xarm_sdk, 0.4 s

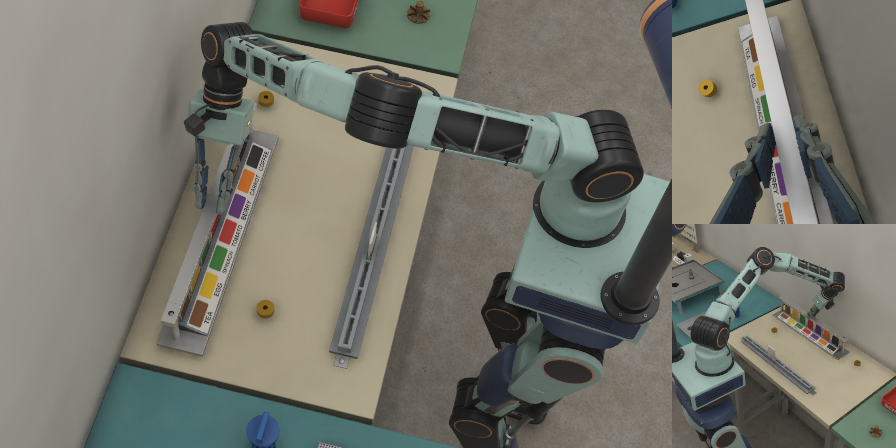R 623 132 966, -4 49 -87, 100 9 0, 24. Base. Camera 122 1053 2585, 15 -50 -85, -94 -33 3
arm.set_servo_cartesian([622.6, 132.1, 966.2, -180.0, -29.5, 95.1])
arm.set_gripper_position(145)
base.move(0.0, 0.0, 0.0)

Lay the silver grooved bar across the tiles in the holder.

arm.set_servo_cartesian([622.6, 131.4, 952.3, -180.0, -29.6, 95.1])
arm.set_gripper_position(0)
base.move(0.0, -0.1, 0.0)
